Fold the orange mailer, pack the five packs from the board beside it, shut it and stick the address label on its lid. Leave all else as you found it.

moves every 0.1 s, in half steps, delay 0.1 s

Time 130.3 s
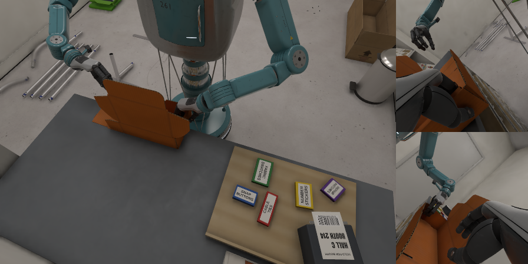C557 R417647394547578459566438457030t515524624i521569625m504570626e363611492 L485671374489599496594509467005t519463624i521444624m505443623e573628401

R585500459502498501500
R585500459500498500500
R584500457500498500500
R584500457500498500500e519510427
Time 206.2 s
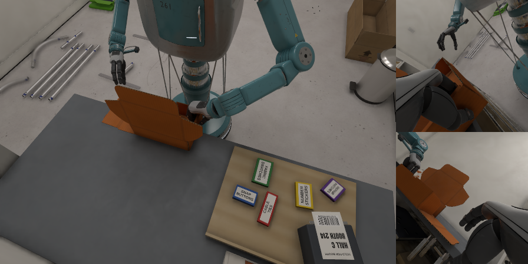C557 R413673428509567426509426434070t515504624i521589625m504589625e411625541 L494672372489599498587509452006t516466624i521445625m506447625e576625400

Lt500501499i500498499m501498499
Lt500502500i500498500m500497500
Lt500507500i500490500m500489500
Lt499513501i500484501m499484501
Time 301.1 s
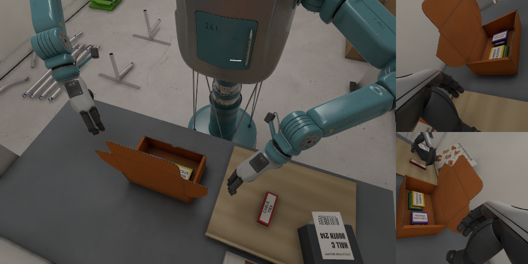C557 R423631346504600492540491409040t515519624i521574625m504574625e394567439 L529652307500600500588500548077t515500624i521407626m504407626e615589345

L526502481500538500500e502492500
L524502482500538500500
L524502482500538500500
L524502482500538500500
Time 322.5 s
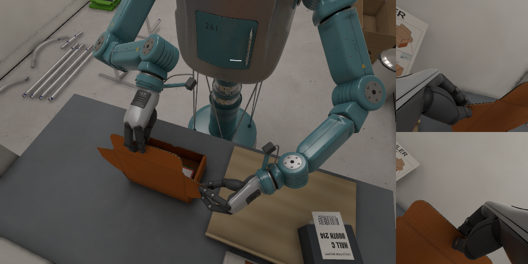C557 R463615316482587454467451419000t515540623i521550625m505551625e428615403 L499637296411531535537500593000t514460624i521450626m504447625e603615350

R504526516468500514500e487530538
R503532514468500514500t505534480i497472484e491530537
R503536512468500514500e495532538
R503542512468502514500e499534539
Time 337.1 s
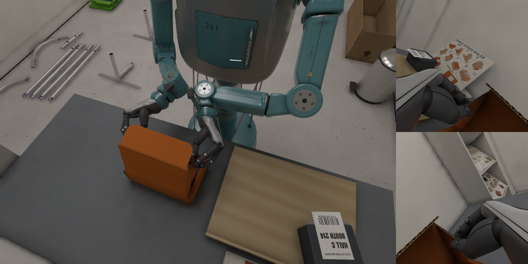C557 R447641336488526404401499512000t517538624i521551625m505550625e460650446 L493641317440525424421500562000t517460624i522447626m504448625e569624354

R515536513496492499500 L496530519e514528525
L490518511502508501500e507512511
hold
R509512494503494497500 L488506503
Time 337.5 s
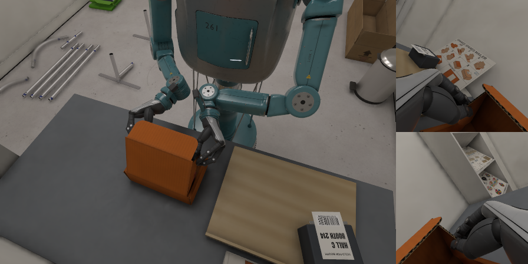C557 R448645340490519402401499510000t517538624i521551625m505550625e458650451 L495646321438519424422501563000t517460624i522447626m504448625e572629359

L488506503503506497500
Rt503537479m500485490
R509512494
R513524501500494498500 L494520508502508501500t505461477i496535480e509512510
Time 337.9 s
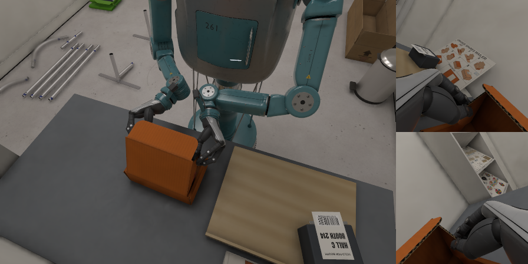C557 R448645340490519402401499510000t517538624i521551625m505550625e458650451 L495646321438519424422501563000t517460624i522447626m504448625e572629359

R516542508494492499500 L499536515497510505500e521526526
R515552513491490498500 L504546517495512505500e525532535
R511552512493490498500 L503548514495512505500e523530536
R510540506 L498536511e514520525
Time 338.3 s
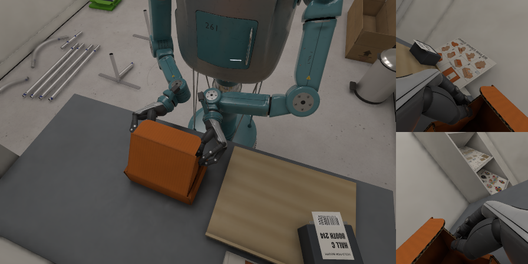C557 R449651343492512401400499508000t516538624i521550625m504550625e457650455 L497652323435512425424501565000t516460624i522447626m504447625e575634363

R508524498
L492508502
R507510494504494499500
hold
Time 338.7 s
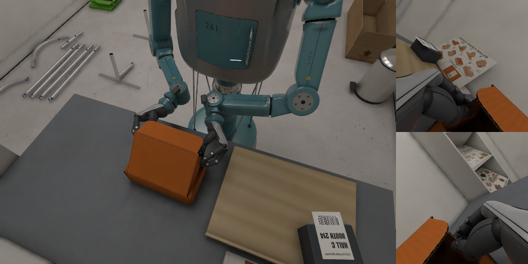C557 R450654344493511401400499507000t515538624i521550625m504550625e457649457 L497654324434510426425501566000t515460624i522448626m504447625e577636367

Rt504537480i498478487m501486491 L490506502
Rt501519493i499489495m500493496
Rt500499500i500500501m501500500
Ri500501500m500501500
Rt500499499i500501499m500502500
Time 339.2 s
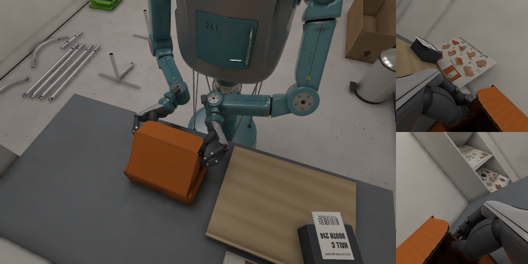C557 R450654344493511401400499507000t516536624i521552626m504551625e456649457 L497655324434510426425501567000t515460624i521448626m504447625e577636367

Rt499499500i500501499m500503500
Rt499498500i500505500m500504500
Rt499492500i500512499m500511500
Rt499488500i500518498m500515500
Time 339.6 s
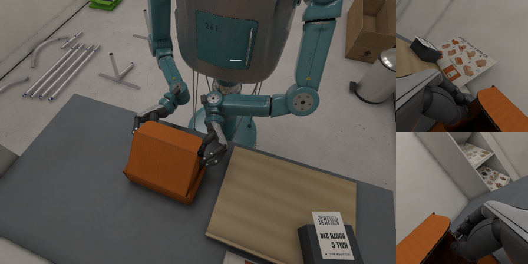C557 R451655344495512401400500505006t516534624i522556626m504554625e456649457 L497655324434510426426501567000t515460624i521448626m504447625e577636367

Rt500488500i499519497m500516500
Rt500494500i499510499m500513500
Ri500501501m500506500 Lt506460477i496534479m501509495
Ri500497502m500501500
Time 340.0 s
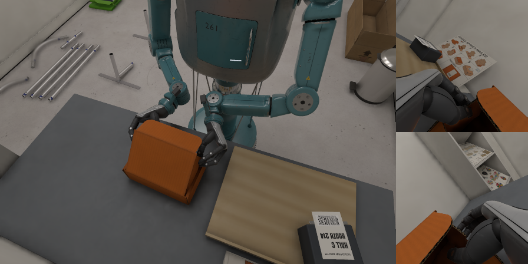C557 R451655343495512401400500505036t515522624i521575624m504572625e456649457 L497654324433511426426500567000t515460624i521448626m504447625e577636367

R497498523i500497501m500498500
R492496560500498498500
R481494566505492495500
R469492542512482491500
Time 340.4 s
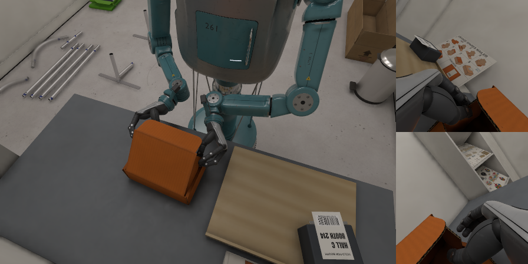C557 R450655351497513401400501504035t515522624i521572625m504572625e452647467 L497654324433511426426500567000t515461625i521449626m505448625e577636367

R463490519516476490500
R463490509518474489500e435470530
R464488505518474488500e431466523
R464488505518474488500
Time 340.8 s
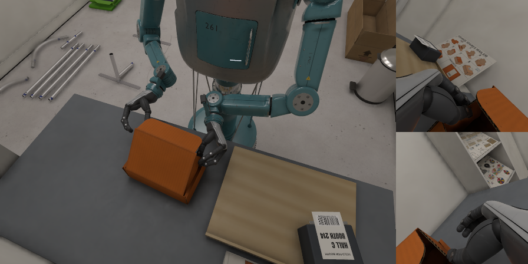C557 R443653355512523403401508489035t515522624i521572625m504572625e442643473 L497654324433511426426500567000t515461625i521449626m505448625e577636367

R464490505518474488500
R464490503518474488500
R474492502512480491500
R486496501507492496500
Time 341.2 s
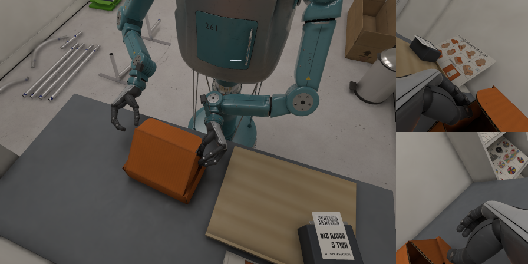C557 R436651357535533412406520471035t515522624i521572625m504572625e419628475 L497654324433511426426500567000t515461625i521449626m505448625e577636367

hold
hold
hold
hold
R500488490509488494500t500496500i500504500m500504500
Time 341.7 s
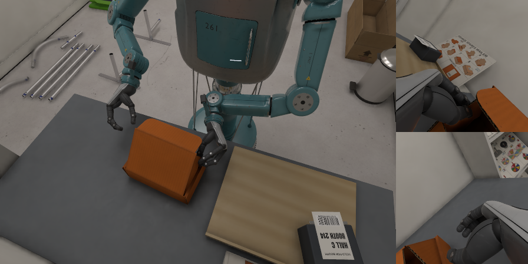C557 R435651357536535414407521469035t515522624i521572625m504572625e418628474 L497654324433511426426500567000t515461625i521449626m505448625e577636367

R497474480516476488500t500490500i500509500m500510500
R494466475519470485500t500485500i500514500m500514500
R494468475521470485500t500483500i500516500m500517500
R494466475523470486500t500482500i500517500m500517500
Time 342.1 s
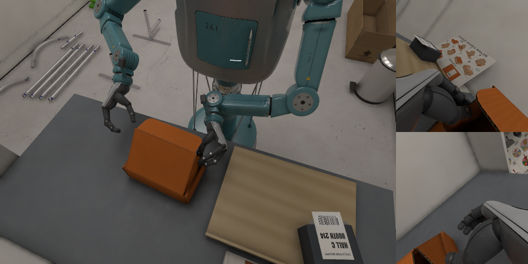C557 R435646354551539423414531459053t515513624i521581625m504581625e408618469 L497654324433511426426500567000t515461625i521449626m505448625e577636367

R492468477523470486500t500485500i500514500m500514500
R492468477521472485500i500509500
R494468475521472485500m500504500
R497468472521470485500
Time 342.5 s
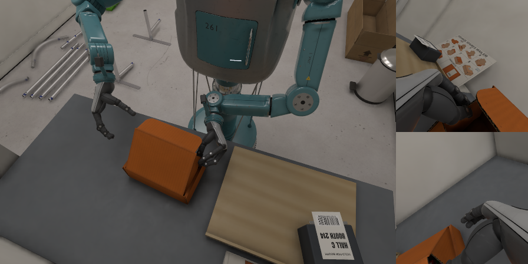C557 R435640349569544442428547449091t515494624i521600626m504599625e398604459 L497654324433511426426500567000t515461625i521449626m505448625e577636367

R502474467520470483500
R514492449519470483500
R528514427517472486500
R538530412518474488500
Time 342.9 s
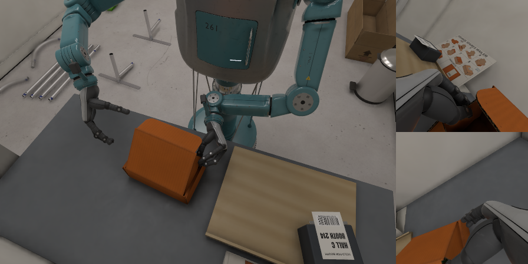C557 R436635342584542465446562443093t515493624i521601626m504601625e398603446 L497654324433511426426500567000t515461625i521449626m505448625e577636367

R541536408516476488500
R540538412514478490500
R535536417514480490500
R534538428513484493500
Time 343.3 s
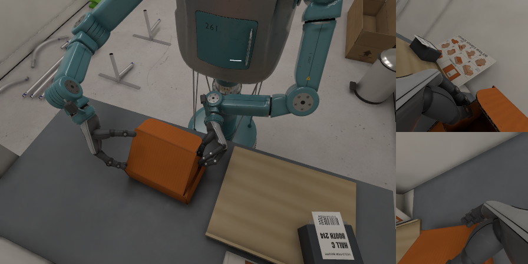C557 R445642324592537487463573443093t515493624i521601626m504601625e410609419 L497654324433511426426500567000t515461625i521449626m505448625e577636367

R536542444509488494500
R535544457507490496500
R535544483499494502500
R536542512486500510500
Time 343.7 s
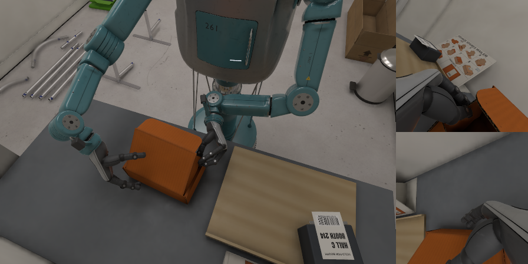C557 R453650312595532501474579445093t515493624i521601626m504601625e427606397 L497654324433511426426500567000t515461625i521449626m505448625e577636367

R525532525484502510500
R512514514
Re491498506
hold
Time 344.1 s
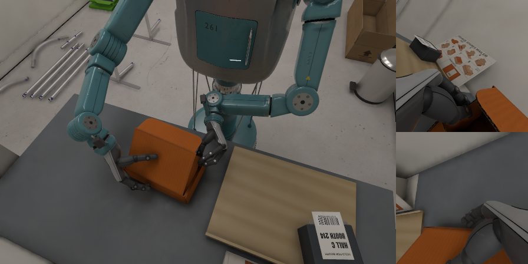C557 R459656315593536498470573438093t515493624i521601626m504601625e424612404 L496654324433511427426500567000t515461625i521449626m505448625e577636367

R498500500
Lt507461478i496530482m500507496
Lt503480492i498516493m500503498
Lt500501500i499500500m501500500
Li500499500m500499500
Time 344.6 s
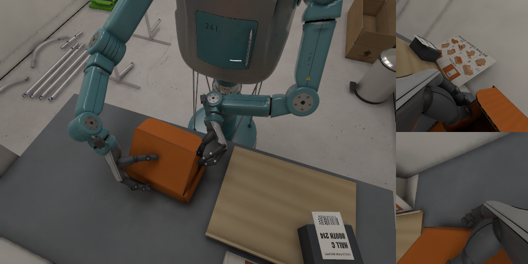C557 R459656315593536498470573439093t515493624i521601626m504601625e424612404 L496654324433511427426500567000t515461625i521449626m504448625e577636367

Lt500501500i501499500m500498500
Lt500501500i501499500m500498500
Lt499503500i500498500m500497500
Lt499507499i500487500m500491500
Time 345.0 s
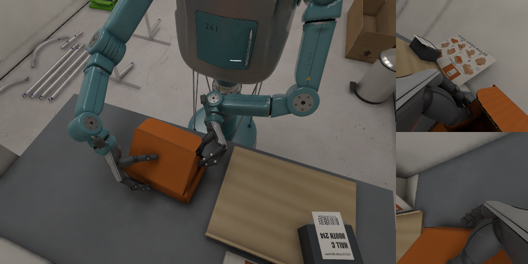C557 R459656315593536498470573439093t515493624i521601626m504601625e424612404 L496655324433512427427500568003t516463625i522446626m505446625e577636367

Lt500511499i499483498m500486500
Lt500513499i499483498m500484500
Lt500509500i500491499m500491500
Li500497500
